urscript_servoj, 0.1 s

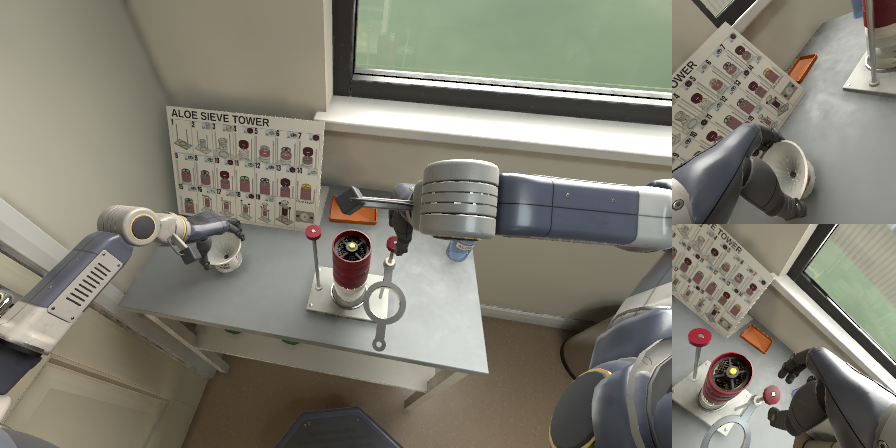R joints 45 88 -81 130 57 -100 89, 400 -140 270, 0 0 -100, 99 -17 0, 43, tips 15 18 124, 23 76 125, 6 76 125, -10 40 66, -22 39 60. L joints 64 56 -88 87 69 -55 -22, 524 227 82, 0 0 -100, -77 64 0, 87, tips 15 3 124, 21 -101 125, 4 -99 125, -13 -99 122, -28 -97 106. Torso joints 608. Base. Head -5 52. Camera 109 -6 683, 62 -6 -79, -9 -100 0
servoj([0.7783, 1.5423, -1.4077, 2.2644, 1.0017, -1.7376, 1.5570]) # right
rq_move(140) # right
set_thumb([0.015, 0.018, 0.124]) # right
set_index([0.023, 0.076, 0.125]) # right
set_middle([0.006, 0.076, 0.125]) # right
set_ring([-0.010, 0.040, 0.066]) # right
set_little([-0.022, 0.039, 0.060]) # right
servoj([1.1091, 0.9731, -1.5318, 1.5098, 1.1956, -0.9546, -0.3785]) # left
rq_move(23) # left
set_thumb([0.015, 0.003, 0.124]) # left
set_index([0.021, -0.101, 0.125]) # left
set_middle([0.004, -0.099, 0.125]) # left
set_ring([-0.013, -0.099, 0.122]) # left
set_little([-0.028, -0.097, 0.106]) # left
set_torso([0.608])
set_base([0.000, 0.000, 0.0000])
set_head([-0.0890, 0.9004])

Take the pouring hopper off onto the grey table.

rq_move(139) # right
set_thumb([0.015, 0.017, 0.124]) # right
set_index([0.023, 0.075, 0.125]) # right
set_little([-0.021, 0.038, 0.060]) # right
servoj([1.1102, 0.9545, -1.5401, 1.4916, 1.1892, -0.9391, -0.3972]) # left
rq_move(63) # left
set_thumb([0.014, -0.008, 0.125]) # left
set_index([0.020, -0.096, 0.127]) # left
set_middle([0.004, -0.096, 0.125]) # left
set_ring([-0.012, -0.096, 0.122]) # left
set_base([0.000, 0.000, -0.0001])
